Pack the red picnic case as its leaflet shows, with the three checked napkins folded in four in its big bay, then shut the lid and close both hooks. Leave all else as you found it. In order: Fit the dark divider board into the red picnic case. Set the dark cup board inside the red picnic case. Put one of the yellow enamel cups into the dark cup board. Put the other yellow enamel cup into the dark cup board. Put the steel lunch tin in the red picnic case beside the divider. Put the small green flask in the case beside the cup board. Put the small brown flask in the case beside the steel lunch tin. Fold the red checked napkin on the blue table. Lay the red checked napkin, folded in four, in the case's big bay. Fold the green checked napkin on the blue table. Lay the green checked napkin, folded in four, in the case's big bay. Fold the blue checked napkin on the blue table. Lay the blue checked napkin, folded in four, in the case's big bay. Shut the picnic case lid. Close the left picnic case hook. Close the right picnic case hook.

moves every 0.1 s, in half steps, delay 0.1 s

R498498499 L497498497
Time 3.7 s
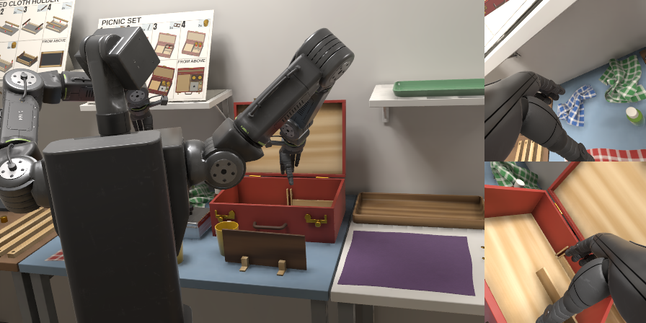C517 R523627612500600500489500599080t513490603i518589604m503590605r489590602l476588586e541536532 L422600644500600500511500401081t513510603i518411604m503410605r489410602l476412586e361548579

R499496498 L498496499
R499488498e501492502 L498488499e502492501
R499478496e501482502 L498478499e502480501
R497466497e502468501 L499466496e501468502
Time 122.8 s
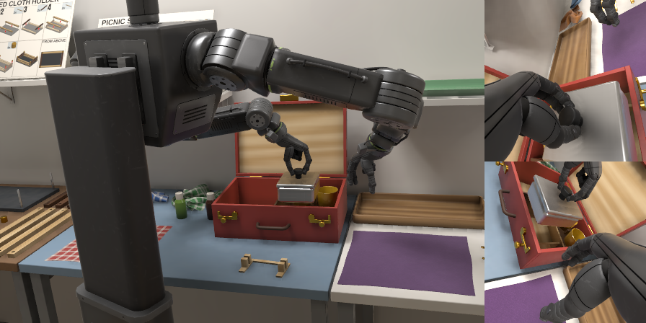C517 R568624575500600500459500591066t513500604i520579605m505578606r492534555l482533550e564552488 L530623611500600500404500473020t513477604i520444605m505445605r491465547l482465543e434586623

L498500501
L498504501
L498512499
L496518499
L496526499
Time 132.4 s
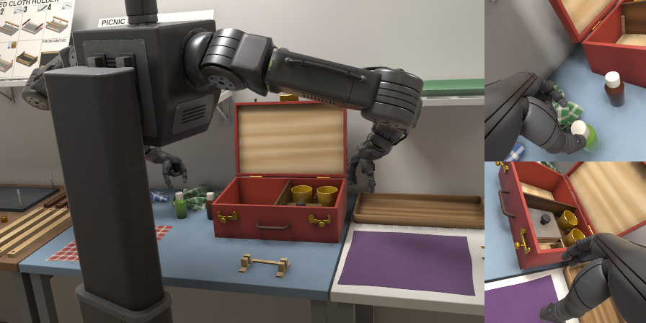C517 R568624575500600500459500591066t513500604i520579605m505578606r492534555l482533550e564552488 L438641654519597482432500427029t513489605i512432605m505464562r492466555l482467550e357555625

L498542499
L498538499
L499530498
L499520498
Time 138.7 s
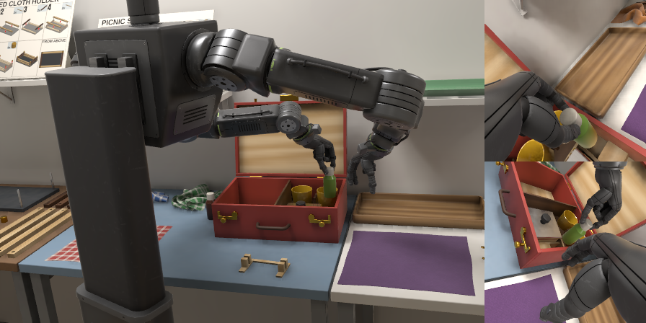C517 R568624574500600500459500591066t513500604i520579605m505578606r492534555l482533550e564552488 L553628614518597482432500427009t513476604i513445605m505462553r491464547l482465543e453581615

hold
hold
hold
hold
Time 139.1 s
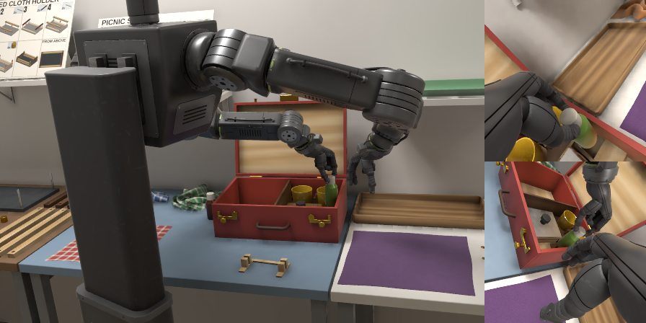C517 R568624575500600500459500591066t513500604i520579605m505578606r492534555l482533550e564552488 L553632614519597482432500427009t513476604i513445605m505462553r491464547l482465543e454580615

L496498501
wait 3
L494496502
hold
hold
L496498501
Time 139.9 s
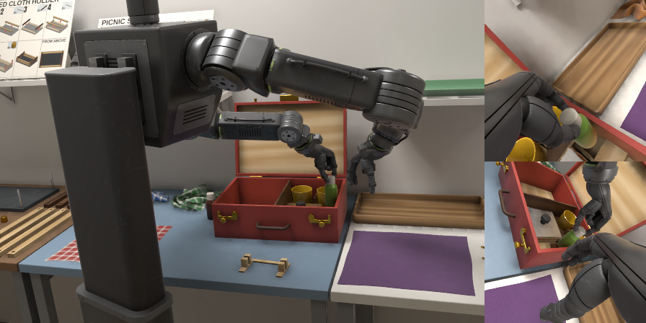C517 R568624574500600500459500591066t513500604i520579605m505578606r492534555l482533550e564552488 L553632614519597482432500427009t513476604i513445605m505462553r491464547l482465543e453581615

hold
hold
hold
L498500499
L498506499e506494500
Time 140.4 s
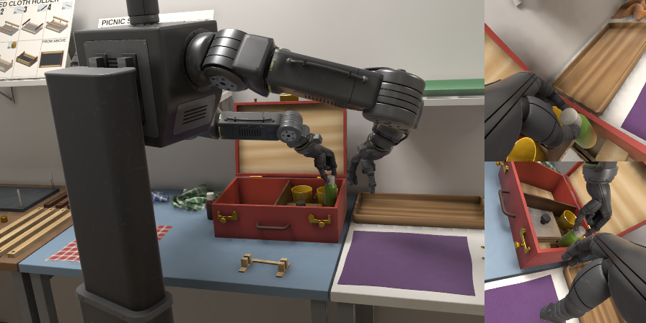C517 R568624575500600500459500591066t513500604i520579605m505578606r492534555l482533550e564552488 L553632615519597482432500427009t513476604i513445605m505462553r491464547l482465543e453581615

L498514499e508492500
L498522499e511490501
L498530499e512490499
L498536499e514488498
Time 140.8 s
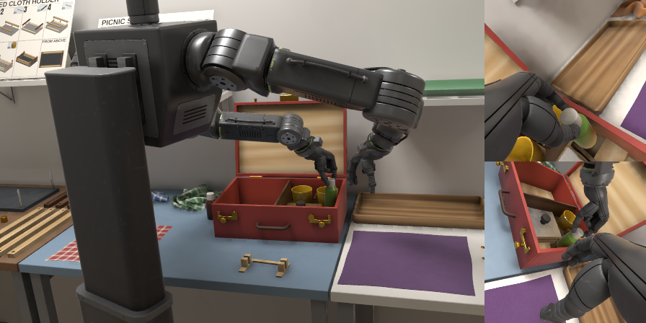C517 R568624575500600500459500591066t513500604i520579605m505578606r492534555l482533550e564552488 L553635614519597482432500427009t513476604i513445605m505462553r491464547l482465543e454579615

L498540499e516486498
L496540501e517486495
L496540501e516494489
L496536501e513500486
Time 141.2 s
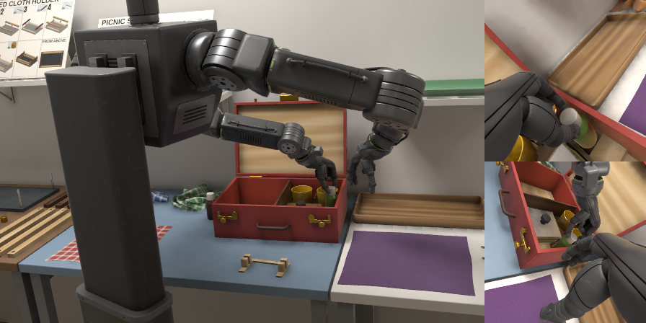C517 R568624574500600500459500591066t513500604i520579605m505578606r492534555l482533550e564552488 L553642614519597482432500427009t513476604i513445605m505462553r491464547l482465543e456578615

L496532499e512504482
L496524499
L496518499
L496512499
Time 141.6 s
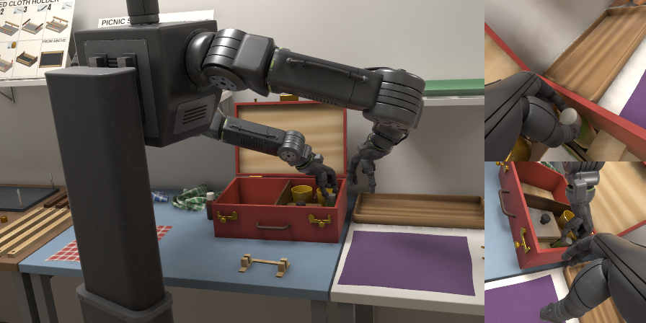C517 R568624574500600500459500591066t513500604i520579605m505578606r492534555l482533550e564552488 L553646614519597482432500427009t513476604i513445605m505462553r491464547l482465543e457578613

hold
hold
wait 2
Lt501492498i502509498
Lt499500500i500501500
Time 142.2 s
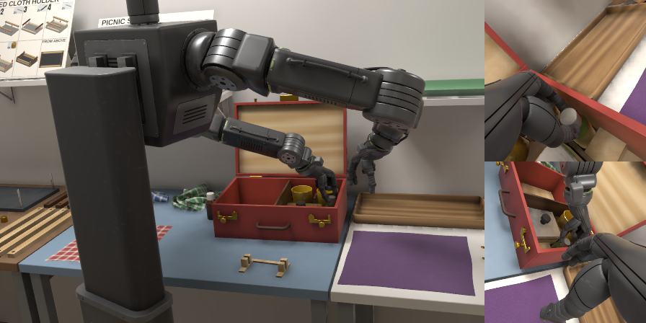C517 R568624574500600500459500591066t513500604i520579605m505578606r492534555l482533550e564552488 L553647614519597482432500427009t513476604i513445605m505462553r491464547l482465543e458579612

Lt500501500i500499500
Lt500501500i500498500
Lt500501500i500498500
Lt500502500i500497500
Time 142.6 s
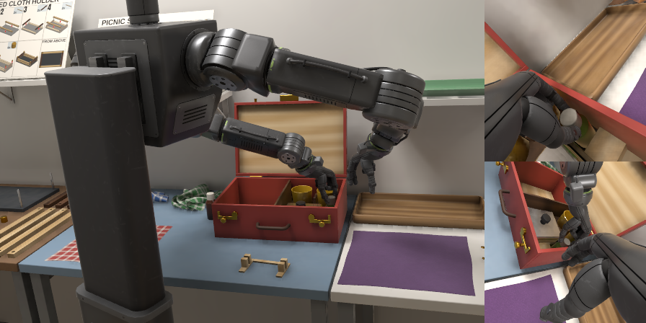C517 R568624575500600500459500591066t513500604i520579605m505578606r492534555l482533550e564552488 L553647614519597482432500427013t512478604i513442605m505462553r491464547l482465543e458579612

Lt500502500i500498500
Lt500502500m500500502r500500501l500500501
Lt500502500m500501505r500502503l500501503
Lm500501506r500502505
Lm500501506r500501503l501501504
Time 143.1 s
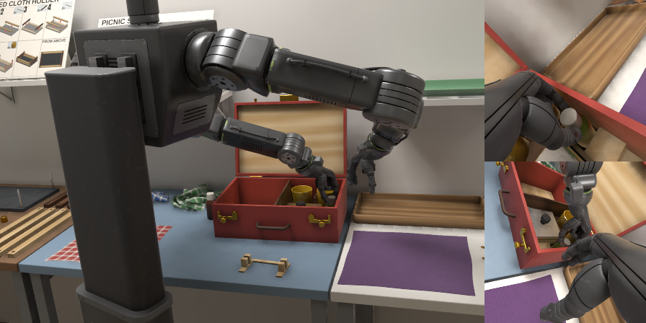C517 R568624575500600500459500591066t513500604i520579605m505578606r492534555l482533550e564552488 L553647614519597482432500427016t512481604i513441605m505463557r491466550l482466545e458579612

Lm500500502l500500503
Lm500500502r500500502
Lm500500502
Ll501500501
Lr500500502
hold
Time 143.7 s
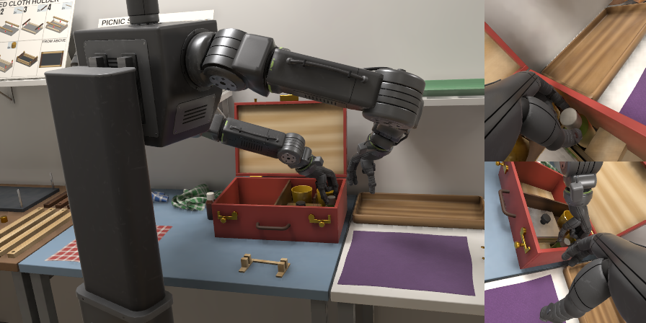C517 R568624574500600500459500591066t513500604i520579605m505578606r492534555l482533550e564552488 L553647614519597482432500427016t512481604i513440605m505464562r491466554l482466549e458579612

L498496499r500500502l500500501
L498490499
L498478499l500501501
L496462501
L496448501
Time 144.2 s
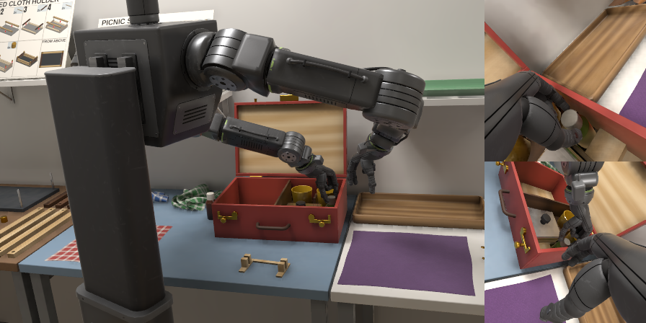C517 R568624574500600500459500591066t513500604i520579605m505578606r492534555l482533550e564552488 L553645614519597482432500427016t512481604i513440605m505464562r491466555l482467550e457578613

L496438501
L498444499
L498462499
hold
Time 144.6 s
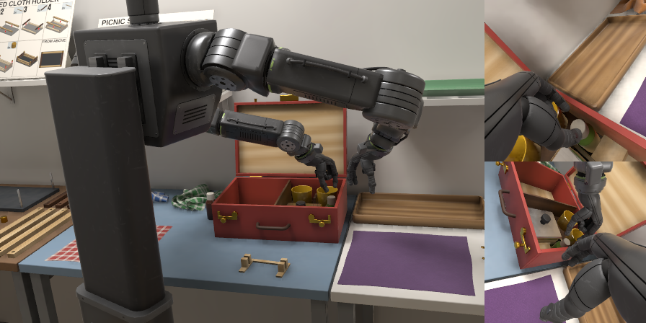C517 R568624575500600500459500591066t513500604i520579605m505578606r492534555l482533550e564552488 L553637614519597482432500427016t512481604i513440605m505464562r491466555l482467550e456576617

hold
hold
hold
L496488499t501503500i500497500
L494476500t501509500i500492500
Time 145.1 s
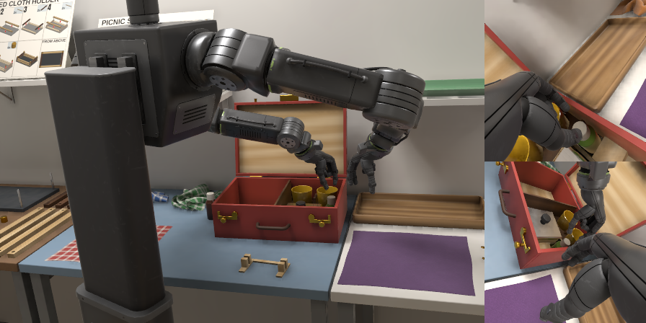C517 R568624574500600500459500591066t513500604i520579605m505578606r492534555l482533550e564552488 L553636614519597482432500427017t512481604i513440605m505464562r491466555l482467550e455576618

L484456502499498498500t500510500i500490500e489484528
L469442507497498497500i500493500
L437448514496496493500
L406464520493494491500
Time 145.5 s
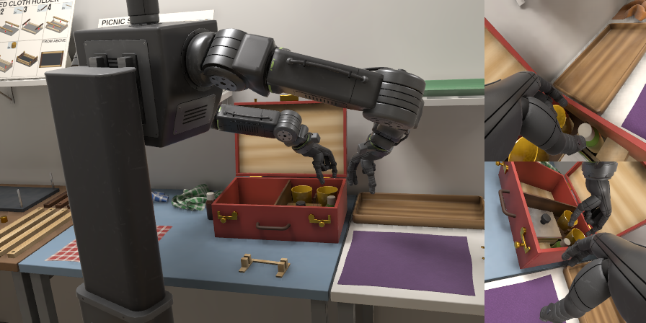C517 R568624574500600500459500591066t513500604i520579605m505578606r492534555l482533550e564552488 L550629615520596482433500426031t512491604i513430605m505464562r491466555l482467550e451574623

L380480526491492490500
L369490529490490488500
L366494527490490488500e364512549
L365496528490490488500
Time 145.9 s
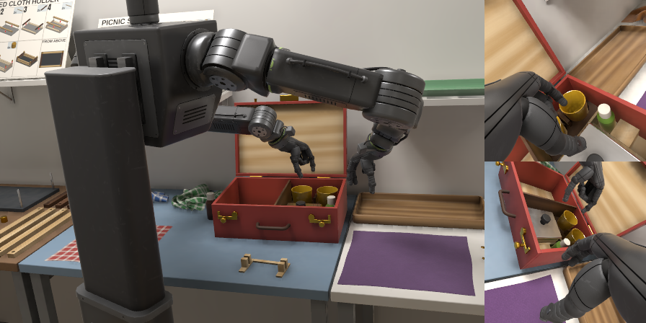C517 R568624575500600500459500591066t513500604i520579605m505578606r492534555l482533550e564552488 L532626619527594479436501423032t512491604i513430605m505464562r491466555l482467550e432578632

L367496529488490489500
L365498530488490489500
L366500534489490491500
L367504538491490490500e362476510
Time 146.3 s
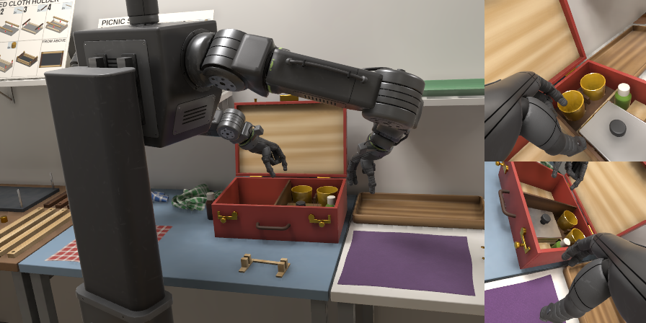C517 R568624575500600500459500591066t513500604i520579605m505578606r492534555l482533550e564552488 L512626624534591475441500419032t512491604i513430605m505464562r491466555l482467550e410577636

L371510545493490490500e366468505
L375516550493490490500
L378520555493492491500
L381524559493492491500
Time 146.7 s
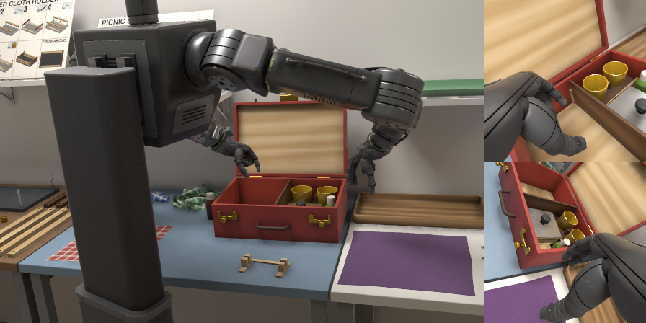C517 R568624575500600500459500591066t513500604i520579605m505578606r492534555l482533550e564552488 L493628631540588474445500416032t512491604i513430605m505464562r491466555l482467550e390572637

L382524560493492491500
L383526562495492491500
L383526562495492491500
L384526562496492493500
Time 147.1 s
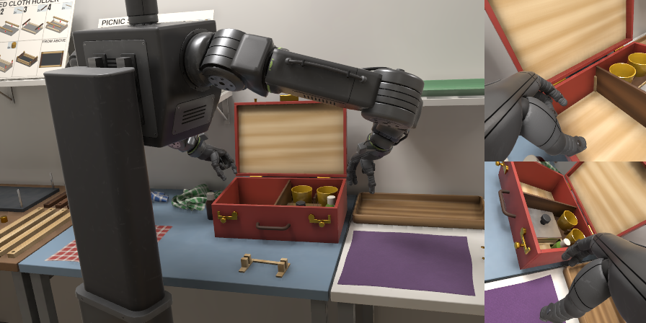C517 R568624575500600500459500591066t513500604i520579605m505578606r492534555l482533550e564552488 L474632642546585473449500414032t512491604i513430605m505464562r491466555l482467550e374566633

L393524555496492493500
L404522550496492495500
L425518538496494495500
L446512528
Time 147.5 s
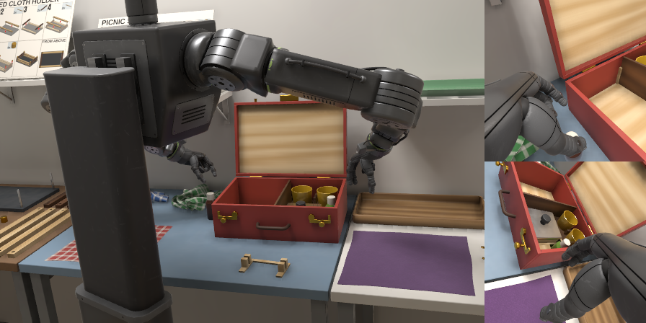C517 R568624575500600500459500591066t513500604i520579605m505578606r492534555l482533550e564552488 L461635649550583473452500412032t512491604i513430605m505464562r491466555l482467550e365560630

L467506516
hold
hold
hold
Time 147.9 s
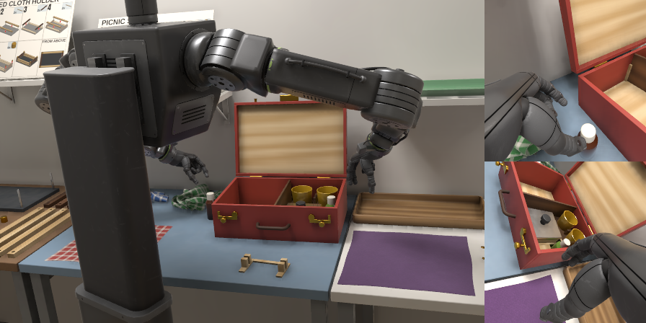C517 R568624575500600500459500591066t513500604i520579605m505578606r492534555l482533550e564552488 L457636651550582473453500412032t512491604i513430605m505464562r491466555l482467550e363559629

hold
hold
hold
L499500498
L501500498
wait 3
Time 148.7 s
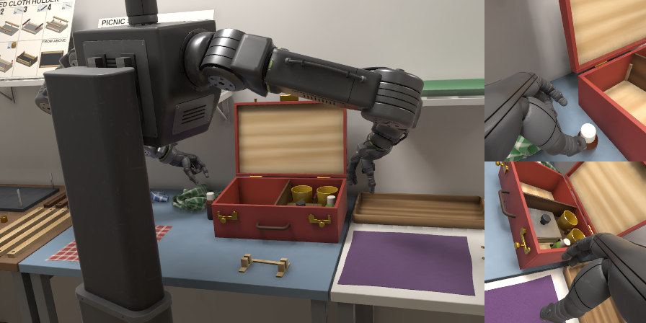C517 R568624575500600500459500591066t513500604i520579605m505578606r492534555l482533550e564552488 L457636651550582473453500412032t512491604i513430605m505464562r491466555l482467550e363559629

L501504496e505500505
L503510495
L508520492
L512530490
L517540487
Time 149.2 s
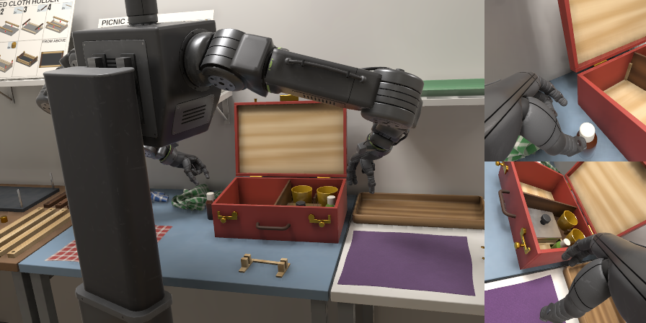C517 R568624575500600500459500591066t513500604i520579605m505578606r492534555l482533550e564552488 L458638651550582473453500412032t512491604i513430605m505464562r491466555l482467550e365561629

L519546486
L520548484
L519544486
L516536489
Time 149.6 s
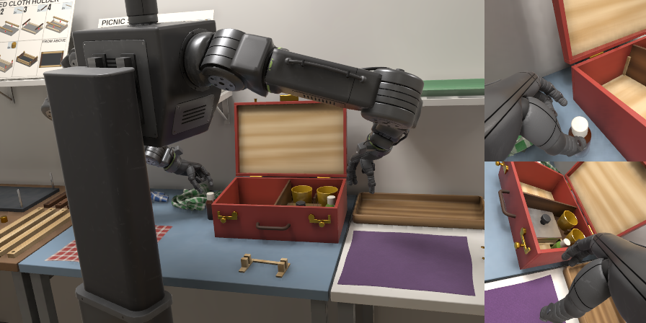C517 R568624575500600500459500591066t513500604i520579605m505578606r492534555l482533550e564552488 L461645649550582473453500412032t512491604i513430605m505464562r491466555l482467550e368568628

L510524491
L505514495
hold
hold
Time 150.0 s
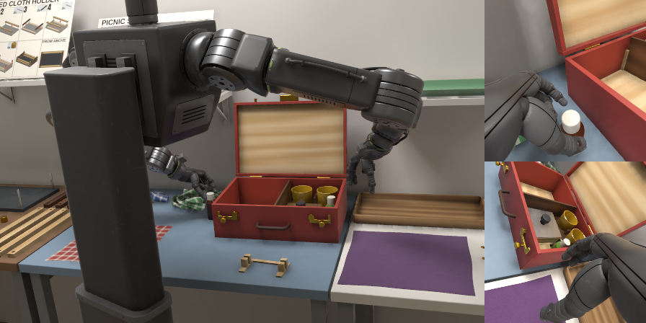C517 R568624575500600500459500591066t513500604i520579605m505578606r492534555l482533550e564552488 L463649648550582473453500412032t512491604i513430605m505464562r491466555l482467550e369571627

hold
Lt500496500i500503500
Lt500490500i500508500
Lt500487500i500512500
Lt500489500i500512500
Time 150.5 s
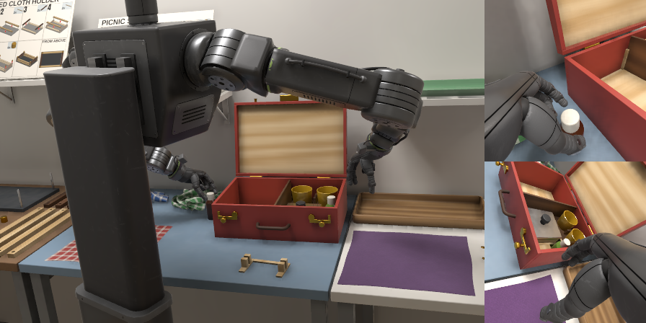C517 R568624575500600500459500591066t513500604i520579605m505578606r492534555l482533550e564552488 L463649648550582473453500412023t512485604i513435605m505464562r491466555l482467550e369571627

Lt500490500i500512500
Lt501500500i500503500
Lt501494498i501508497m500500499r500500499l501500499
Lt501486496i502514495m500500497r500500497l501500498
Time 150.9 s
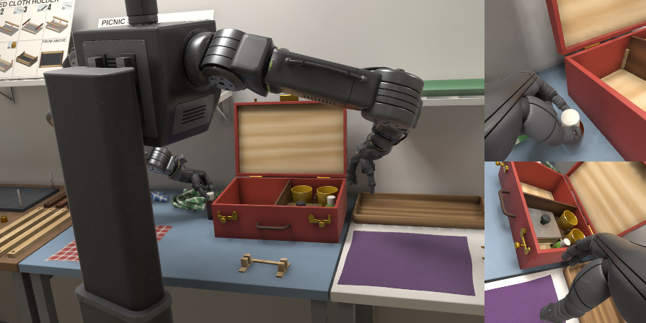C517 R568624575500600500459500591066t513500604i520579605m505578606r492534555l482533550e564552488 L463649648550582473453500412012t513479605i513445606m505464562r491466555l482467550e369571627

Lt502482494i503516494
Lt501483495m500500497l501500498
Lt501482495i502516495m500500497r500500498l501500498
Lr500500498
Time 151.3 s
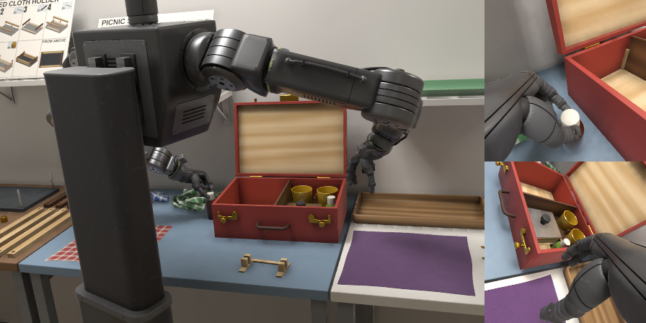C517 R568624575500600500459500591066t513500604i520579605m505578606r492534555l482533550e564552488 L463649648550582473453500412009t513477604i514446605m505464558r491466553l483467548e369571627

Lm500500497r500500498l500500498
hold
Li503517494m500500497r500500498l500500498
hold
L499492498
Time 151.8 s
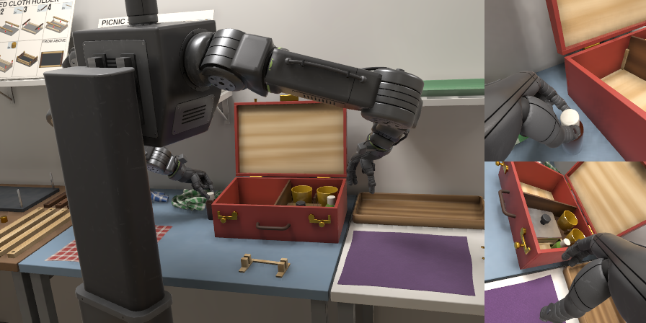C517 R568624575500600500459500591066t513500604i520579605m505578606r492534555l482533550e564552488 L463649648550582473453500412009t512476604i513446605m506464554r492467550l482467545e369571627

L499480498m500499499r500499498l500499499
L498458499
L498438499
L498416499
